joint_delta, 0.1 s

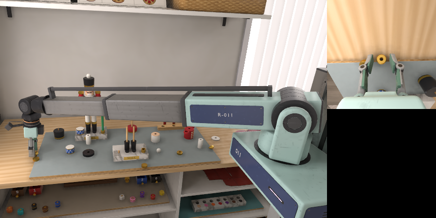R joints 33 80 274 267 3 -76 145, 894 -542 31, 8 0 -100, 1 -100 0, 43. Torso joints 698. Base. Camera 585 594 705, -23 -89 -38, -97 23 6

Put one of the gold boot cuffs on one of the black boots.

R500497501501500503500500
